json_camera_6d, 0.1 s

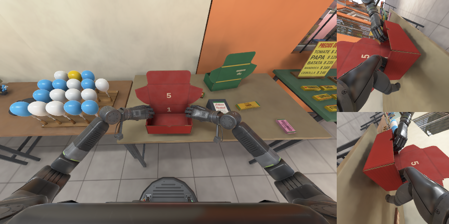R 144 27 673, -12 5 99, -95 -31 -10, 44, tips 15 19 125, 21 76 125, 4 80 126, -12 86 123, -29 73 109. L -133 26 675, 8 7 99, -99 14 7, 41, tips 15 -18 125, 21 -74 125, 4 -75 125, -12 -77 122, -27 -77 109. Base. Head 0 50. Camera 632, 0 -63 -78
{"right": {"position": [0.144, 0.027, 0.673], "rotation": [-0.302, 0.949, -0.090, -0.945, -0.310, -0.101], "gripper": 0.044, "thumb": [0.015, 0.019, 0.125], "index": [0.021, 0.076, 0.125], "middle": [0.004, 0.080, 0.126], "ring": [-0.012, 0.086, 0.123], "little": [-0.029, 0.073, 0.109]}, "left": {"position": [-0.133, 0.026, 0.675], "rotation": [0.131, 0.989, -0.075, -0.988, 0.136, 0.068], "gripper": 0.041, "thumb": [0.015, -0.018, 0.125], "index": [0.021, -0.074, 0.125], "middle": [0.004, -0.075, 0.125], "ring": [-0.012, -0.077, 0.122], "little": [-0.027, -0.077, 0.109]}, "base": [0.000, 0.000, 0.000], "head": [-0.001, 0.873]}

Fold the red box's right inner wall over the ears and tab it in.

{"right": {"position": [0.154, 0.041, 0.697], "rotation": [-0.324, 0.944, -0.056, -0.939, -0.328, -0.102], "gripper": 0.028, "thumb": [0.015, 0.019, 0.125], "index": [0.020, 0.071, 0.125], "middle": [0.004, 0.062, 0.120], "ring": [-0.012, 0.064, 0.119], "little": [-0.027, 0.081, 0.109]}, "left": {"position": [-0.139, 0.037, 0.698], "rotation": [0.134, 0.990, -0.042, -0.989, 0.136, 0.056], "gripper": 0.027, "thumb": [0.015, -0.018, 0.125], "index": [0.020, -0.072, 0.125], "middle": [0.004, -0.066, 0.123], "ring": [-0.012, -0.064, 0.119], "little": [-0.027, -0.077, 0.108]}, "base": [0.000, 0.000, 0.000], "head": [0.001, 0.870]}
